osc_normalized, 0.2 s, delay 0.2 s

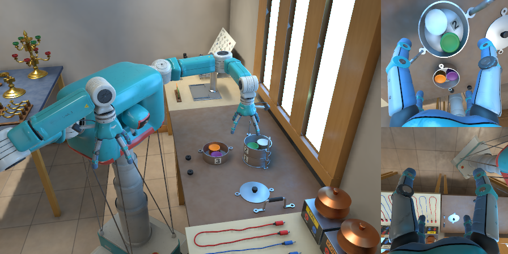R 314 -300 1162, 0 0 -100, 0 100 0, 126, tips 0 -73 123, 72 0 123, 0 72 123, -72 0 123. L 474 338 968, 1 1 -100, 93 -36 0, 126, tips 0 79 120, 79 0 120, 0 -79 120, -78 0 120. Base. Camera 978 -812 1761, -49 69 -54, 83 56 -3

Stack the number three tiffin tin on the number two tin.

[0.000, 0.000, 0.000, 0.000, 0.000, 0.000, -1.00, 0.000, 0.000, 0.000, 0.000, 0.000, 0.000, 0.000, 0.000, 0.000, 0.000, 0.000, 0.000, -0.183, -0.091, -0.091, 0.006, 0.014, -0.445, -1.00, 0.000, 0.000, 0.000, 0.000, 0.000, 0.000, 0.000, 0.000, 0.000, 0.000, 0.000, 0.000, 0.000, 0.000, 0.000]
